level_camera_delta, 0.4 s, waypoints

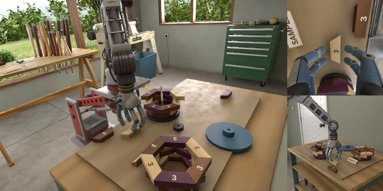R -83 412 604, 0 100 1, -72 -1 70, 48, tips 18 -32 147, 18 32 147, -18 32 147, -18 -32 146. Base. Camera 472, -4 43 90, 100 8 0

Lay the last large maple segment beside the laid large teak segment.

R499516499500500500489t500506500i500493500m500492500r500507500 B500501500
